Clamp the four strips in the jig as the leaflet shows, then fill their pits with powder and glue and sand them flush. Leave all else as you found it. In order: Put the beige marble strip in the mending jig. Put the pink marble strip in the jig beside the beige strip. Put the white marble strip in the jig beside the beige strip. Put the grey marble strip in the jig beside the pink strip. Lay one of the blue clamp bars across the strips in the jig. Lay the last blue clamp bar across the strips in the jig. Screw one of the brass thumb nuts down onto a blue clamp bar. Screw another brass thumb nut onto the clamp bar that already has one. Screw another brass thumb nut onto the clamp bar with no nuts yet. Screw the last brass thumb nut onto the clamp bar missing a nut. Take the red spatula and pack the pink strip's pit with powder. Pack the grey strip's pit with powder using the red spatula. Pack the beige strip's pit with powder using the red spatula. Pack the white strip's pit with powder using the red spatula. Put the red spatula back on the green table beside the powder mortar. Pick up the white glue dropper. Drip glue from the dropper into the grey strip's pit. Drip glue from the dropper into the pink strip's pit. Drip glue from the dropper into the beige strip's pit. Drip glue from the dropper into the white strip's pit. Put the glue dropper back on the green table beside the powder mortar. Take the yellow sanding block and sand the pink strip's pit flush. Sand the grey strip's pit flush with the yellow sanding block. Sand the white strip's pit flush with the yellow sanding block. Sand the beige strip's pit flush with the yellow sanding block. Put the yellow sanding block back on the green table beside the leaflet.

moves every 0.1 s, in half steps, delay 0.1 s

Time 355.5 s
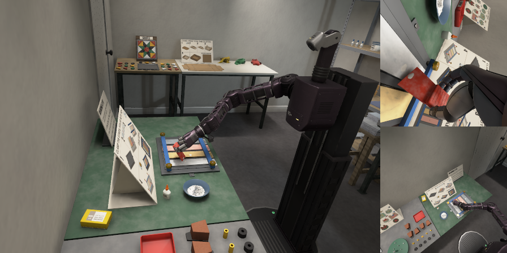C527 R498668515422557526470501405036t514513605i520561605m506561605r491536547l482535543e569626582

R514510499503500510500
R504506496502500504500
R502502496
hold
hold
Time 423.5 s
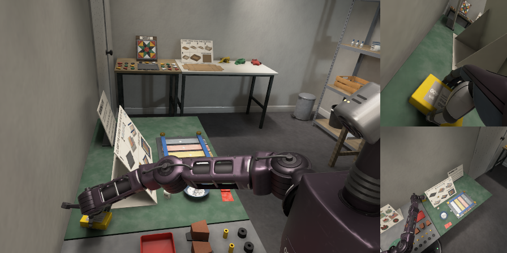C527 R427684415483598501505500600054t514505605i517571605m503571605r489571602l476570591e496613391

R503468494e500468520
R512446483500496500500t499541489m501489498l501499500e502442544
R528430465498488500500e511422567
R541430452498478500500
R545446450500470500500
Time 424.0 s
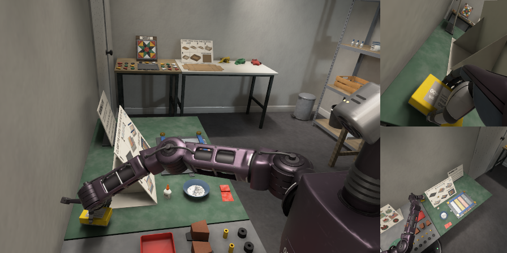C527 R431672408482598500497500600054t513505605i518571605m504571605r490571602l477571592e498599404

R543464454500462500500
R538476460500460498500
R536480463498460498500
R536480463498460500500
R536480463500460500500e527480533
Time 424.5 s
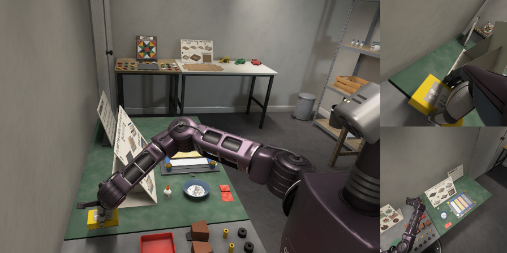C527 R440666399484598494468500595054t513505605i518571605m504571605r490571602l477571592e504593414

R538480464500460500500e525482531
R536480463500460500500e525484529
R536482465500460498500
R533484467500460498500
R531488471498460500500
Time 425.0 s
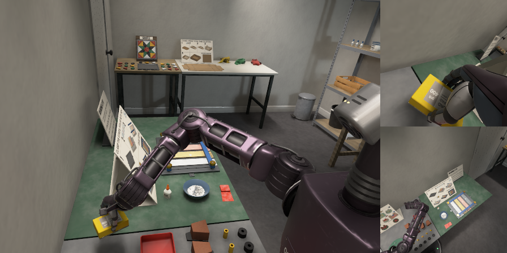C527 R449661390487599490436500577054t513505605i518571605m504571605r490571602l477571592e510589421

R529492475498460500500
R526494479500460500500
R526496481500460500500e531512529
R524496480500462500500
R524496480500462500500
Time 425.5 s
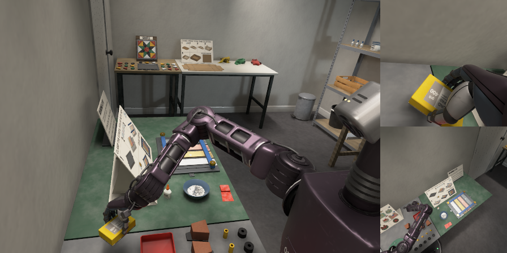C527 R456659384492599485412500547054t513505605i518571605m504571605r490571602l477571592e519590429

R524496480498460500500
R524496480498460500500
R524496480500460500500e526512519
R524496480500460500500t499541490l499498500e526510517
R524496480500460500500
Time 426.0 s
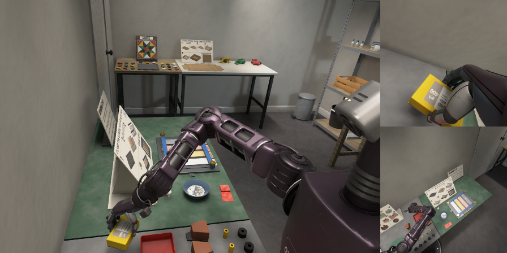C527 R462659380497599483401500517054t513505605i518571605m504571605r490571602l477571592e524591433

R524496480500462500500
R522498480500464500500i500478497l500496501
R520498484498468500500
R515498487498476500500
R511498491500484500500t501541490r500494500l500498500
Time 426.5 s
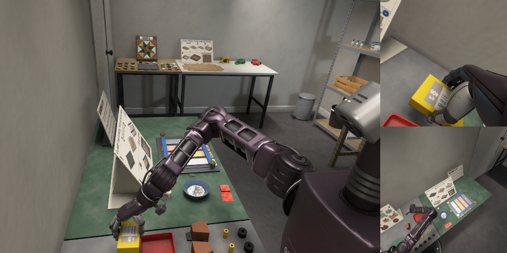C527 R468658375503598483401500484054t512505605i518571605m504571605r490571602l476571592e529591436

hold
hold
hold
Rl500496501
hold
R500500498
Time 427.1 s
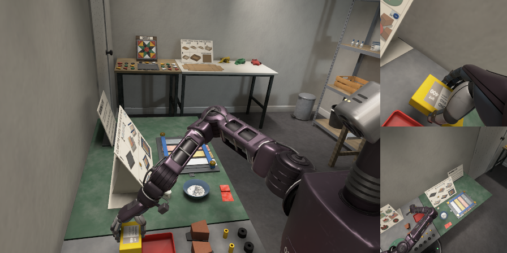C527 R468658375503599483402500481054t512505605i518571605m504571605r489571602l476571592e529591436

Rl500498500
R500500496
hold
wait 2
B498500500
B490500500
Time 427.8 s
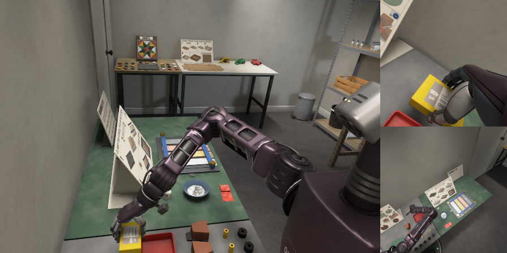C527 R468658375503599483402500481054t512505605i518571605m504571605r489571602l476571591e529591436

B478500500
B466500500
B455500500
B446500500
B439500500
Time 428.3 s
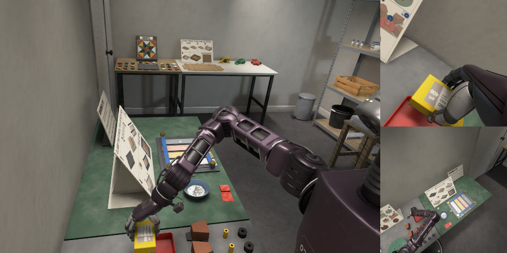C527 R484658378503599483402500481054t512505605i518571605m504571605r489571602l476571591e548591440

Rt502541490l500497501 B435500500
B433500500
B433500500
B435500500
Ri499478496l501499500 B440500500
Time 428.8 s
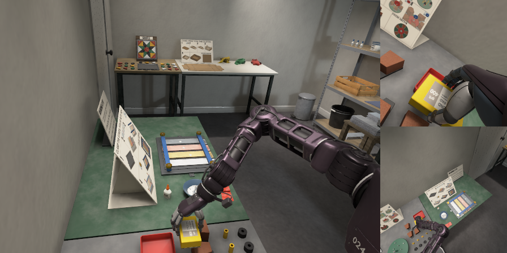C527 R514658384503599483402500481054t513505605i518571605m504571605r489571602l476571592e575591445

B447500500
B457500500
B467500500
B479500500
B491500500
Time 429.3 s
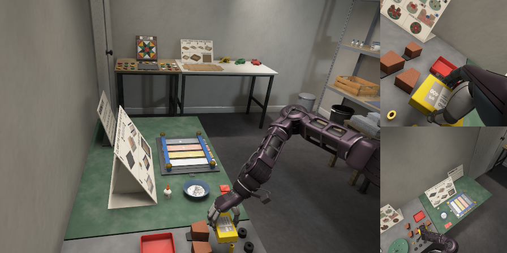C527 R541658389503599483402499481054t513505605i517571605m504571605r489571602l477571592e602591451

B498497500
B501493500
B501487500
B500481500
B499475500
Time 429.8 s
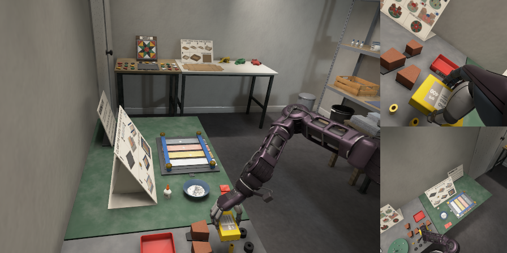C527 R541658392503599483402500481054t513505605i517571605m504571605r489571602l477571592e601591456

B500469500
B500464500
Rl499498500 B500460500
B500456499
B500452499
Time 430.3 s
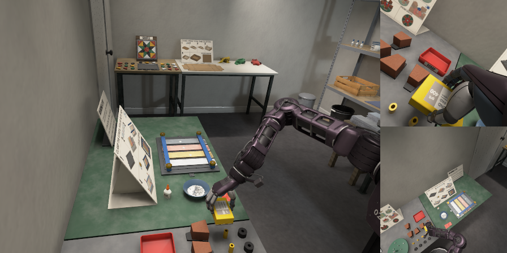C527 R538658408503599483402500481054t513505605i517571605m504571605r489571602l477571592e599591470

B500448500
B500445500
Rl500497500 B500442500
B500440500
B500437500
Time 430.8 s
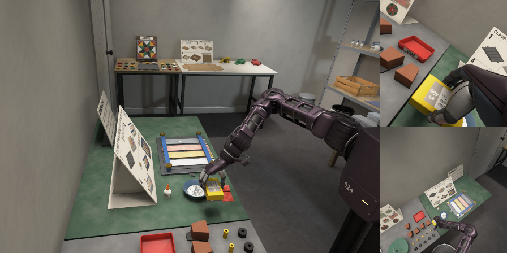C527 R532658436503599483402500481054t513505605i517571605m504571605r489571602l476570591e593591497

Rl501496501 B500436499
B500436499
B500435500
Rl500498500 B500435500
B500435500
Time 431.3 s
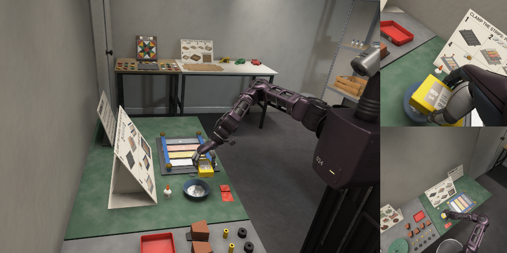C527 R525658472503599483402500481054t513505605i517571605m504571605r489571602l476570592e586591537

B500438500
B500439500
B500441500
B500443499
B500448499
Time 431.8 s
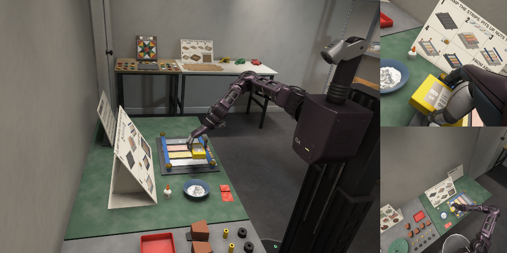C527 R520658501503599483402500481054t513505605i517571605m504571605r489571602l476570591e581591563

B500451500
B500455500
B500459500
B500464500
B500469500
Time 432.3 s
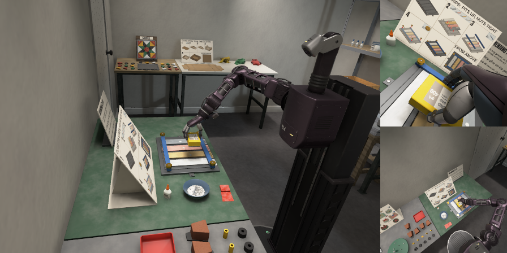C527 R515658526503598483402500481054t513505605i517571605m504571605r489571602l476570591e576591587

B500475500
B500480500
Rt500541489l501497500 B500485500
B500491500
hold
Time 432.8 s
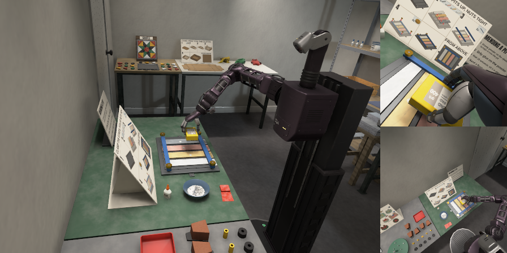C527 R513658538503599483402500481054t513505605i517571605m504571605r489571602l476570591e573591600

hold
R500500498
R491508509
R480518520
R467528533
